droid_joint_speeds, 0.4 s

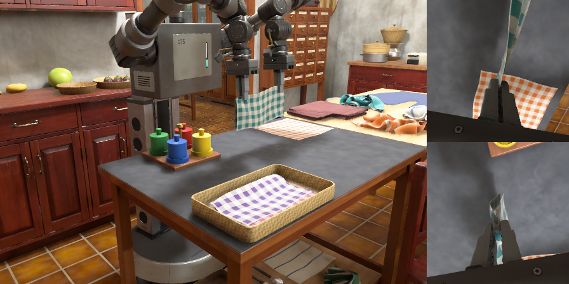R joints 122 10 -103 121 -70 20 -59, 419 -62 194, 8 -1 -100, -98 17 -8, 11. L joints 123 19 -107 120 -69 19 92, 449 121 196, 8 -1 -100, -98 16 -8, 2. Torso joints 641. Base. Camera 1131 -1051 418, -62 72 -30, 76 65 -1

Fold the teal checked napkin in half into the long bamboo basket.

[-0.02, 0.06, -0.14, -0.27, -0.04, -0.15, -0.51, 0.93, -0.04, -0.11, -0.05, -0.30, -0.04, -0.14, -0.06, 0.96, 0.000, 0.000, 0.000, 0.000]
